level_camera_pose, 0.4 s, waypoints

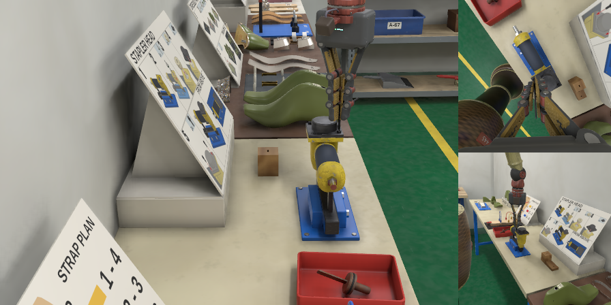R 192 361 1050, -1 100 0, -85 -1 52, 3. Base. Camera 1355, -1 39 92, 100 3 0
R548590512499600500415499552003 B500500500

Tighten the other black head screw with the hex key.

R547590513499600500410499457000
